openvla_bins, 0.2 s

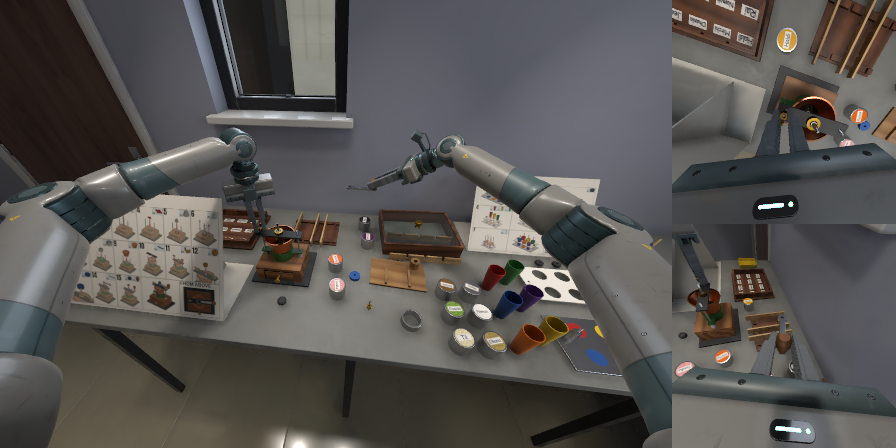R 131 -142 779, -72 21 66, 48 -54 69, 27. L -242 9 713, 0 79 61, 94 -22 28, 13. Base. Camera 638, 0 -79 -62

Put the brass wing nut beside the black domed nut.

128 128 128 128 128 128 0 128 111 115 128 128 128 0 128 128 128
